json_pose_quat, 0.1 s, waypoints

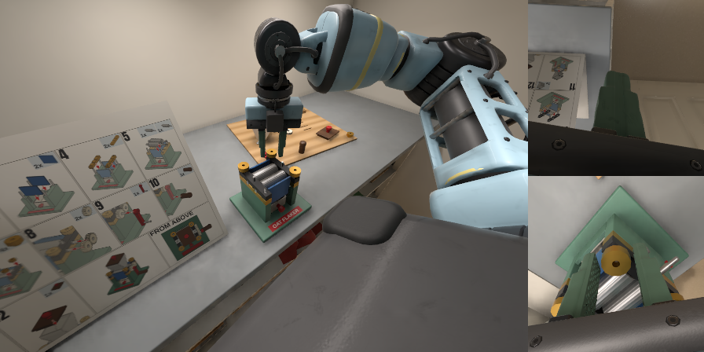R 441 -304 132, 0 0 -100, -63 -78 0, 32. L 374 362 248, 0 0 -100, 26 97 0, 0. Base. Head -42 44. Camera 191 -55 387, 54 -48 -69, -67 -75 0
{"right": {"position": [0.441, -0.304, 0.132], "rotation": [0.000, -0.943, 0.334, -0.001], "gripper": 0.032}, "left": {"position": [0.374, 0.362, 0.248], "rotation": [0.001, -0.131, -0.991, 0.001], "gripper": 0.000}, "base": [0.000, 0.000, 0.000], "head": [-0.730, 0.767]}

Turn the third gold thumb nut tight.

{"right": {"position": [0.441, -0.303, 0.132], "rotation": [0.004, -1.000, -0.006, -0.003], "gripper": 0.033}, "left": {"position": [0.375, 0.361, 0.248]}, "head": [-0.737, 0.767]}
